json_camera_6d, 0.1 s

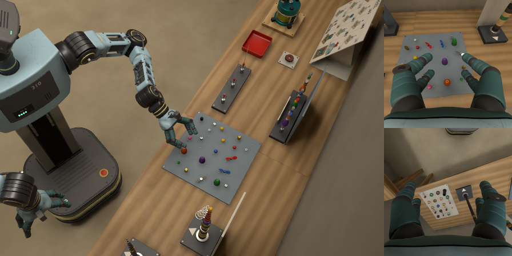R -423 248 1100, -5 46 88, 75 -57 34, 112, tips 19 -66 131, 19 66 131, -19 66 131, -19 -66 131. L -21 40 1464, 64 71 30, -59 70 -40, 53, tips 19 33 131, 19 -36 132, -19 -36 132, -19 36 132. Base. Camera 2239, 5 -46 -88
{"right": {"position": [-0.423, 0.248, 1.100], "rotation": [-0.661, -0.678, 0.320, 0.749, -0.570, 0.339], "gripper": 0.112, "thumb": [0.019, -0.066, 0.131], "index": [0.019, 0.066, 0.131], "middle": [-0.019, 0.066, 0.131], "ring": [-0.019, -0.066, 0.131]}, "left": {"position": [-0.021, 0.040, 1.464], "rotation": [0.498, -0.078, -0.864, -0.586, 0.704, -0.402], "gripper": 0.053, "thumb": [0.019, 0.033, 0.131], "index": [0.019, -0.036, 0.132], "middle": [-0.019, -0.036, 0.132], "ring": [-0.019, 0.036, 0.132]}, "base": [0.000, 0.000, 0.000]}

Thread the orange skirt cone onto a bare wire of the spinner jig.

{"right": {"position": [-0.423, 0.248, 1.100], "rotation": [-0.661, -0.679, 0.320, 0.749, -0.570, 0.338], "gripper": 0.112, "thumb": [0.019, -0.066, 0.131], "index": [0.019, 0.066, 0.131], "middle": [-0.019, 0.066, 0.131], "ring": [-0.019, -0.066, 0.131]}, "left": {"position": [-0.021, 0.056, 1.494], "rotation": [0.615, -0.093, -0.783, -0.440, 0.783, -0.439], "gripper": 0.038, "thumb": [0.019, 0.027, 0.131], "index": [0.019, -0.028, 0.132], "middle": [-0.019, -0.028, 0.132], "ring": [-0.019, 0.028, 0.132]}, "base": [0.000, 0.000, 0.000]}
